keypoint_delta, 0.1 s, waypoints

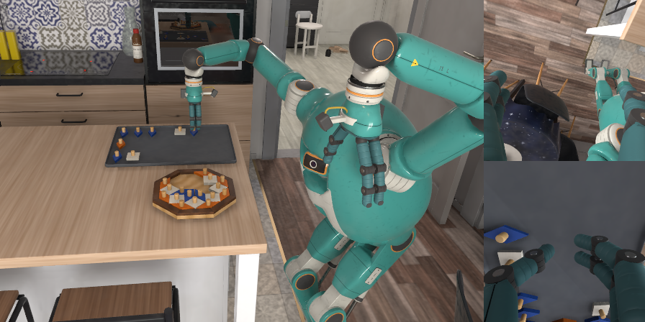R -150 620 1397, 1 100 -6, 18 -6 -98, 22, tips 0 -20 146, 12 19 147, -12 19 147. L 207 381 652, 0 100 0, -34 0 94, 126, tips 0 75 145, 12 -74 147, -12 -74 147. Base. Camera 702, 2 48 88, 100 -3 0

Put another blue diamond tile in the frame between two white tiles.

R491506568500501505499501496t500500500i500499500m500500500 L500500500500500500500500500 B499500500
